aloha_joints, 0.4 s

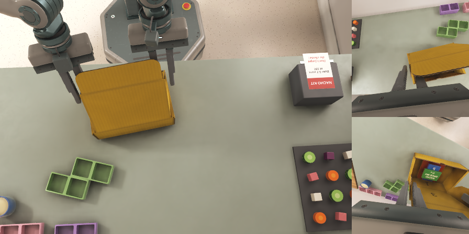R joints 125 44 -111 115 -88 73 62, 627 -219 159, 40 2 -92, -12 99 -3, 15. L joints 139 6 -128 105 110 -53 80, 617 -3 161, 40 2 -91, -3 -100 -4, 23. Torso joints 529. Base. Camera 922 -28 899, -26 5 -96, 16 99 1
[2.422, 0.110, -2.235, 1.824, 1.917, -0.933, 1.403, 0.18, 2.179, 0.767, -1.945, 2.004, -1.536, 1.274, 1.081, 0.11, 0.529, 0.000, 0.000, 0.000]

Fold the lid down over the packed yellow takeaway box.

[2.420, 0.110, -2.237, 1.825, 1.912, -0.929, 1.403, 0.12, 2.177, 0.766, -1.945, 2.008, -1.545, 1.270, 1.086, 0.11, 0.529, 0.000, 0.000, 0.000]
